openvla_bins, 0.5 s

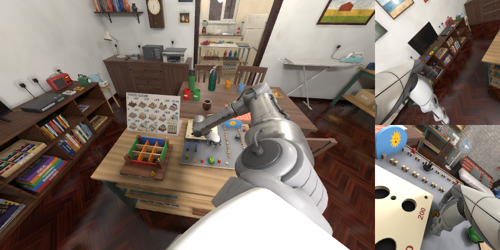R 180 150 886, 0 74 67, 96 20 -21, 8, tips 17 34 121, 18 68 123, 7 47 71, -11 41 66. L -512 262 48, 0 74 67, 84 36 -41, 104, tips 9 10 133, 25 -112 135, 6 -113 135, -11 -113 131. Base. Head -42 42. Camera 719, 0 -74 -67

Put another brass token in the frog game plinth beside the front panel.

128 118 118 128 128 128 0 128 128 128 128 128 128 128 128 128 128 128 128 128 128 128 128 128 128 255 128 128 128 128 128 128 128 128 128 128 128 128 128 128 128 128 128
